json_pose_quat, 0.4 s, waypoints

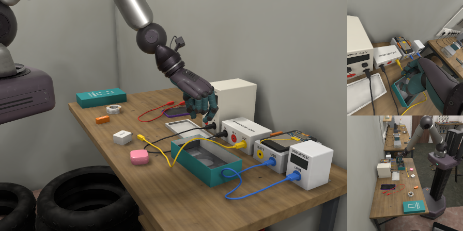R 446 -272 108, 17 3 -99, 22 -98 0, 22, tips 15 29 124, 23 65 126, 6 65 126, -10 41 66, -21 40 59. Base. Camera -229 -730 408, 73 59 -35, 63 -78 0
{"arm": {"position": [0.446, -0.272, 0.108], "rotation": [0.008, -0.990, -0.110, -0.086], "gripper": 0.022, "thumb": [0.015, 0.029, 0.124], "index": [0.023, 0.065, 0.126], "middle": [0.006, 0.065, 0.126], "ring": [-0.010, 0.041, 0.066], "little": [-0.021, 0.040, 0.059]}, "base": [0.000, 0.000, 0.000]}

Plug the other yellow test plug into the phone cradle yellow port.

{"arm": {"position": [0.432, -0.208, 0.110], "rotation": [0.020, -0.914, -0.402, -0.052], "ring": [-0.010, 0.040, 0.066], "little": [-0.021, 0.039, 0.060]}, "base": [0.001, 0.000, 0.001]}
